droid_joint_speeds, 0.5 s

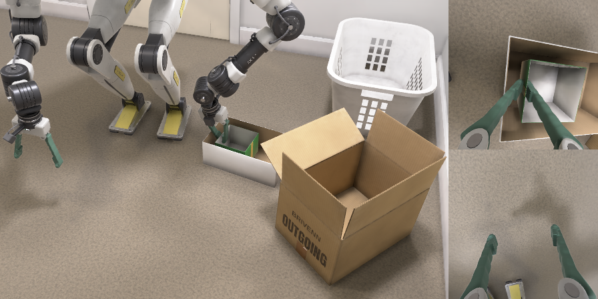R joints 44 7 -19 97 -26 -93 46, 499 -208 192, 0 -12 -99, 0 -99 12, 124. L joints 32 41 -62 95 -21 -66 70, 145 329 73, -18 21 -96, 30 94 15, 1. Torso joints 13. Camera 1455 588 1176, -74 -14 -66, -19 98 0

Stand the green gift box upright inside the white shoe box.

[0.00, 0.00, 0.00, 0.00, 0.00, 0.00, 0.00, 0.00, 0.01, -0.01, -0.01, -0.02, 0.01, 0.01, -0.01, 0.68, 0.000]
